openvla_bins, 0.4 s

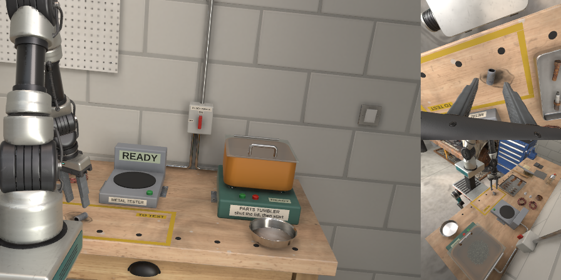R -410 186 1387, 3 86 51, -89 -21 41, 53. Camera 695, 10 -95 -29

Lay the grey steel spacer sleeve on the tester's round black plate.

128 136 132 128 128 128 106
